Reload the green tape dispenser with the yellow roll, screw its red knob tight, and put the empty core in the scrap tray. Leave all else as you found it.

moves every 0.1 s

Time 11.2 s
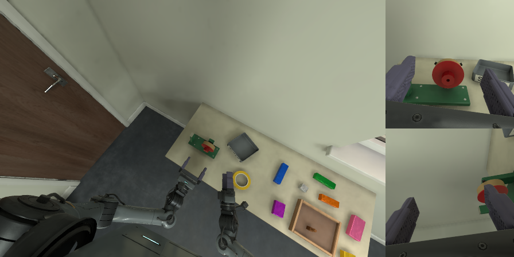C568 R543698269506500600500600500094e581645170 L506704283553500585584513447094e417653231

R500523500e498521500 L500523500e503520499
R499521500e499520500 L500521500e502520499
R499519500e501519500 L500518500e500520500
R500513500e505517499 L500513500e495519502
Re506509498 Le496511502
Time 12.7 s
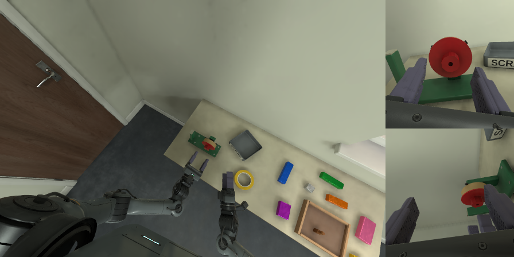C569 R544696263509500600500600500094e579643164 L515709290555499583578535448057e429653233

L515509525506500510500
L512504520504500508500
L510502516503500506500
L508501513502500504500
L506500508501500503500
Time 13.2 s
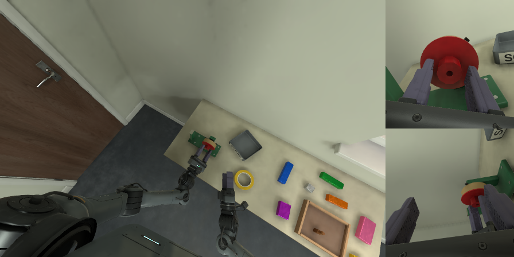C569 R544696263509500600500600500094e579643164 L522711301555500583572550452046e440652238

L503500505
L501501502
hold
hold
L500499500501500500475
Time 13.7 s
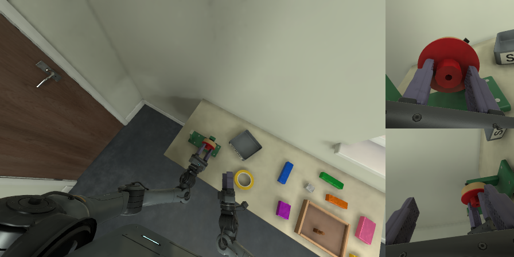C569 R544696263509500600500600500094e579643164 L523712302555500583572551452046e441652238

hold
L500500500
hold
hold
hold
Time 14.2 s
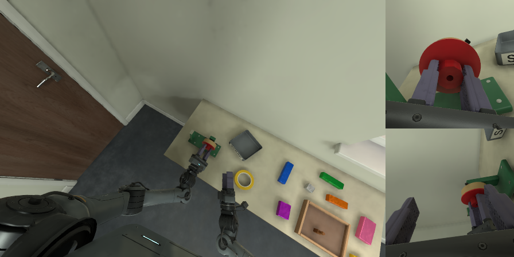C569 R544696263509500600500600500094e579643164 L523711303555499583572551453033e441652238

hold
hold
L500501499491500487500
L500501499482500472500
L500501499475500462500
L500501499472500457500
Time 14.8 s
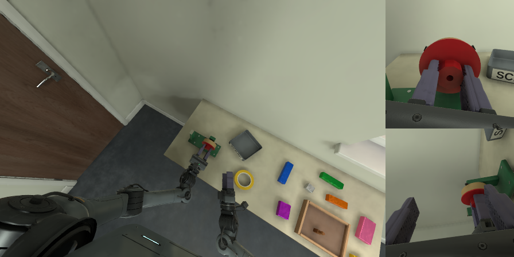C569 R544696264509500600500600500094e579643164 L523711302555499584583511445033e440653236

L500501499471500455500
L500501500470501454500
L500501500470501454500
L499501500470500454500
L499501500471501454500
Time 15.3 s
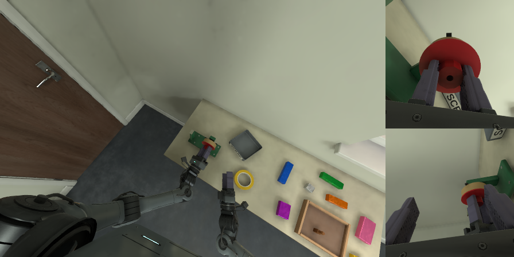C569 R544696263509500600500600500094e579643164 L523711302555500584549419467033e438653229

L499501500471501455500
L499501500471501455500
L499501500471500455510
L499502500474500460508
L499502500481500470500
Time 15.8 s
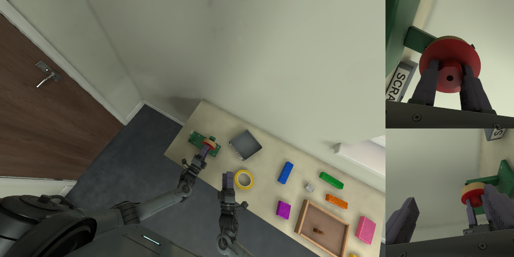C569 R544696263509500600500600500094e579643164 L523711302555499583470407519033e438652221

L499502500496500496500
L499502500512500521500
L500500501523500536500
L501500500528500544500
L500500500529500546500
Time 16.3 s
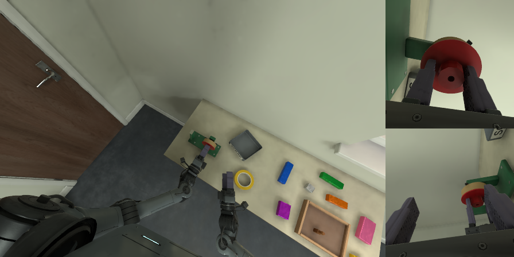C569 R544696263509500600500600500094e579643164 L523711302555500583506400496041e437653224

L499500500529500546500
L500500500529500546500
L500499501529500546500
L500499501529500545500
L500500500529500546500
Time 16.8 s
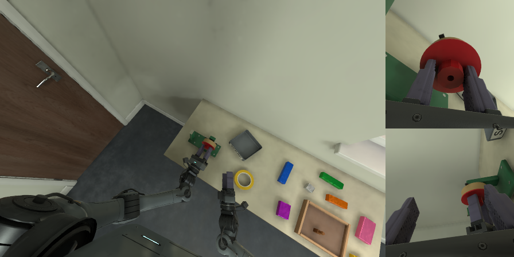C569 R544696263509500600500600500094e579643164 L523711302555500583575457450041e438653233

L500500500529500546500
L500500500528500544480
L500501500525500540500
L501500500519500530500
L500500500503500505500
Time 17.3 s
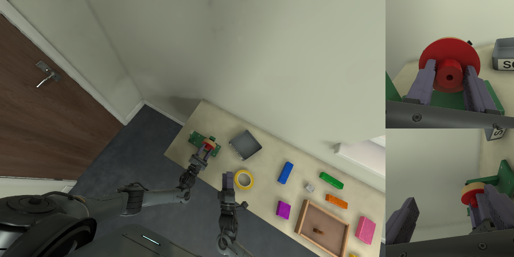C569 R544696263509500600500600500094e579643164 L523711302555500583575544451041e440652238

L500500500487500479500
L500501499477500464500
L500501499472500456500
L500501499470500454500
L500501499470500454500
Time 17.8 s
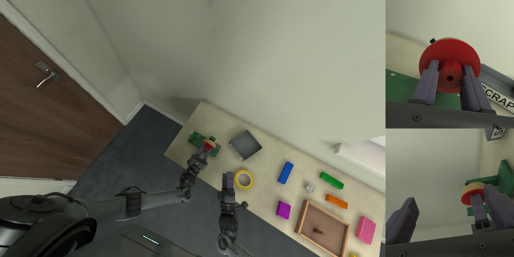C569 R544696263509500600500600500094e579643164 L523711302555500583579470447033e439653233

L499501499470500454500
L499501499470500454500
L499501499471500454500
L499501500471500454500
L499501500471501454500
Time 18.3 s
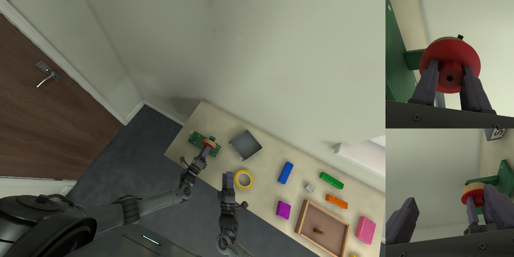C569 R544696263509500600500600500094e579643164 L523711302555500584518402488033e437653226

L499501500471501455510
L499502500474500460508
L499502500481500470500
L499502500497500496500
L499502500512500521500
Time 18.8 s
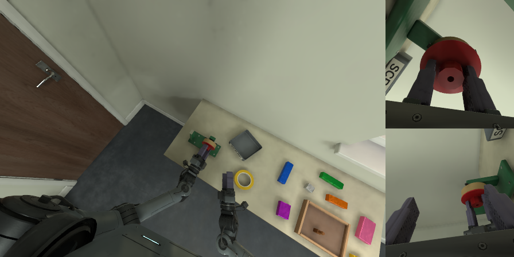C569 R544696263509500600500600500094e579643164 L523711302555500583464410524043e437652221

L500499500522500536500
L500500500527500543500
L500500500529500546500
L500500500530500546500
L500500500529500546500
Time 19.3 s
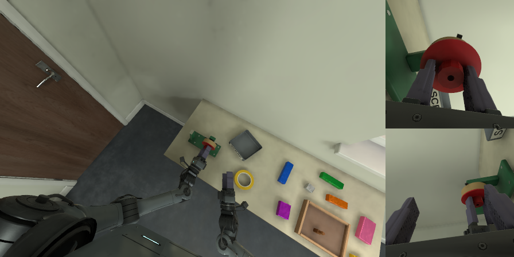C569 R544696263509500600500600500094e579643164 L523711302555500583540412474041e437653228

L500500501529500546500
L500500501529500546500
L501500500529500546500
L500500500529500546500
L500500500528500544480
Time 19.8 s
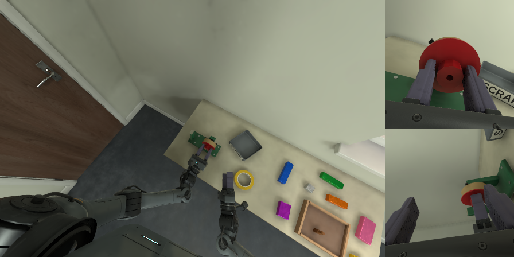C569 R544696263509500600500600500094e579643164 L523711302555500583583497445041e439653235

L500500500525500539500
L500500500519500530500
L500500500503500505500
L500500499487500480500
L500500499477500464500
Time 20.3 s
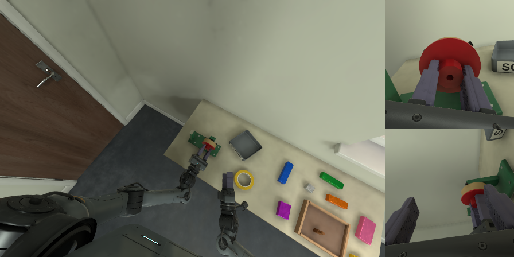C569 R544696263509500600500600500094e579643164 L523711302555500584580529447033e440652237

L500500499472500456500
L500500500471500454500
L500500500470500454500
L500500500470500453500
L499500500471500454500
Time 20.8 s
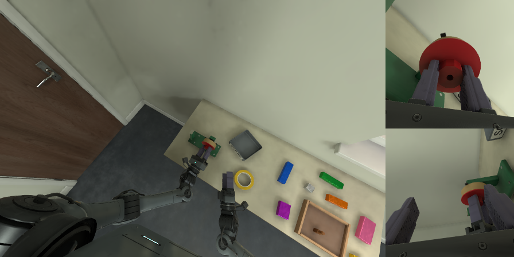C569 R544696263509500600500600500094e579643164 L523711302555500583562433459033e438653230

L499500500471500454500
L499501500471500454500
L499501500471500454500
L499501500472500455510
L498502500475500460508
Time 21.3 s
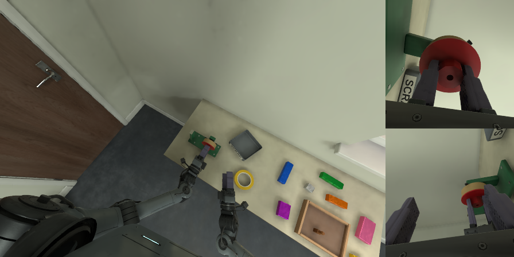C569 R544696263509500600500600500094e579643164 L523711302555500583483402510033e437653222

L498502500479500468500
L498502500488500482500
hold
hold
hold
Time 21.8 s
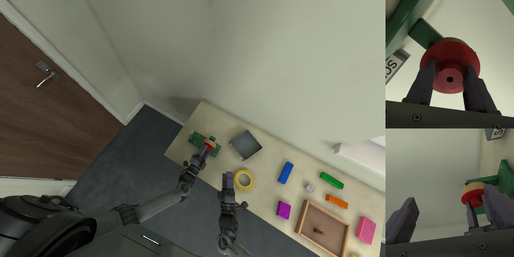C569 R544696263509500600500600500094e579643164 L523711302555500583455415529041e437652220

L501500500
hold
hold
L500500500508500513500
L500500500517500528500
L500500501524500538500
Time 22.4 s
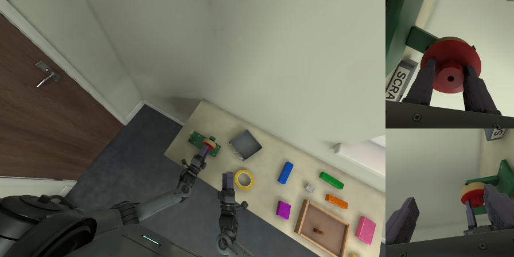C569 R544696263509500600500600500094e579643164 L523711302555500583481403513041e437653221

L500500500527500543500
L500500500529500545500
L500500500529500546500
L500500500529500546500
L500500500529500546500
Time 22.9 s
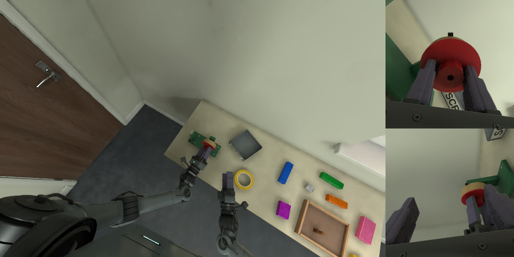C569 R544696263509500600500600500094e579643164 L523711302555500583560431460041e437653229

L500500500529500546500
L500500500529500546500
L500500501529500546500
L500500501529500545480
L500500500525500539500
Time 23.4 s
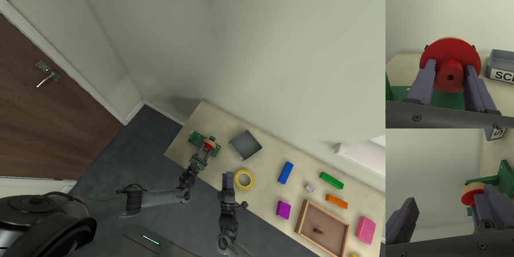C569 R544696263509500600500600500094e579643164 L523711302555500583580526447041e439653237

L500500499518500529500
L500500500503500505500
L500500500487500480500
L500500499477500464500
L500500499473500456500
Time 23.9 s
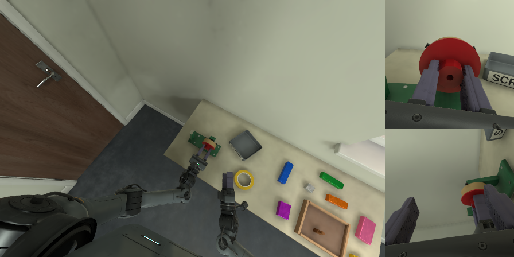C569 R544696263509500600500600500094e579643164 L523711302555500583583501445033e439653236

L500500500471500454500
L500500500471500454500
L499500500471500454500
L499500500470500454500
L499500500471500454500
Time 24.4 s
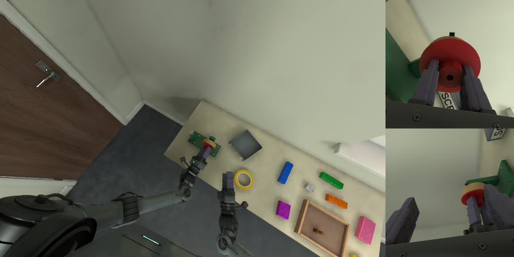C569 R544696263509500600500600500094e579643164 L523711302555500583542414472033e437653229

L499501500471500454500
L499501500471500454500
L499501500471500455510
L498502500474500461508
L498502500481500471500
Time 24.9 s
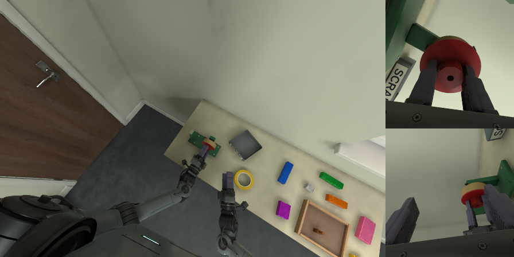C569 R544696263509500600500600500094e579643164 L523711302555500583465409523042e437652221

L499501500497500495500
L501500500513500520500
L501500500523500537500
L500500500527500544500
L500500500528500546500
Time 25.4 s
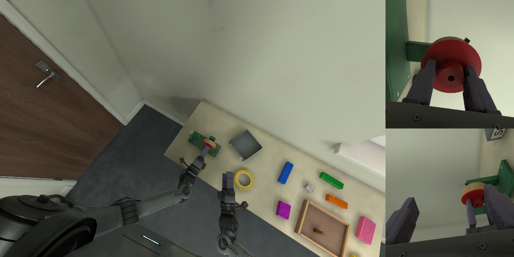C569 R544696263509500600500600500094e579643164 L523711302555500583515402490041e436653225

L500500500529500546500
L500500501529500546500
L500500501529500546500
L500500500529500546500
L500500500529500545500
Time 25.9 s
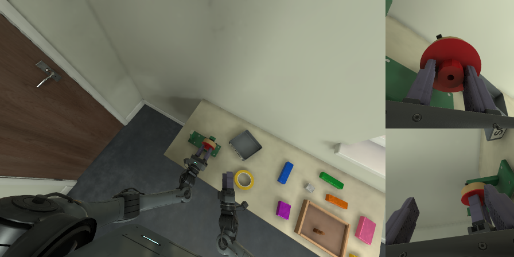C569 R544696263509500600500600500094e579643164 L523711302555500583579466448041e438653233

L500500500529500545500
L500500500528500545480
L500500500525500540500
L500500500519500530500
L501499500503500505500
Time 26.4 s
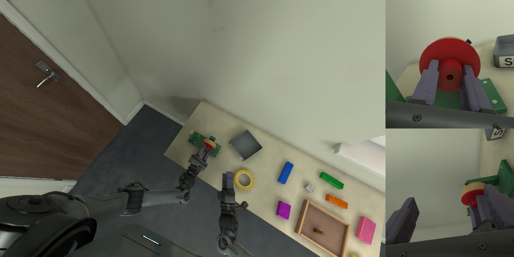C569 R544696263509500600500600500094e579643164 L523711302555500584575545451032e440652238

L500500500487500479500
L501500500477500464500
L500500500473500457500
L500500500471500454500
L500500500471500454500
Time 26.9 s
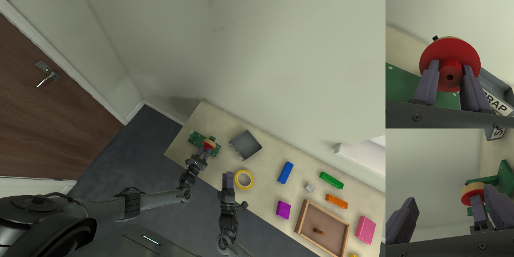C569 R544696263509500600500600500094e579643164 L523711302555500583576460450032e438653233

L500500500471500454500
L499500500471500454500
L499500500471500454500
L499501500471500454500
L499501501471500454500
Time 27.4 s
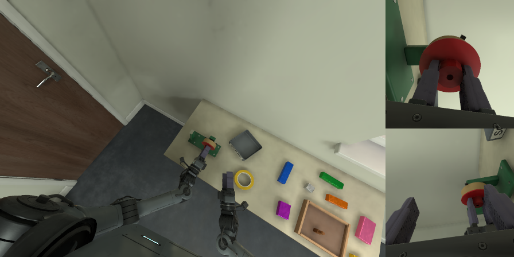C569 R544696263509500600500600500094e579643164 L523711302555500583509401494032e437653226

L499501501471500456510
L499502501475500461509
L498502501481500470500
R500500500 L499502501496500495500
L500501500513500521500
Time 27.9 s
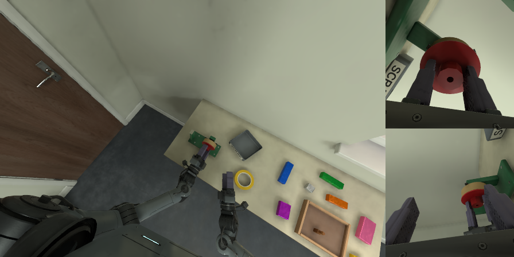C569 R544696263509500600500600500094e579643164 L523711302555500583468408521041e437652221

L501500499523500537500
L500500500527500544500
L500500501529500546500
L500500500529500546500
L500500500529500546500
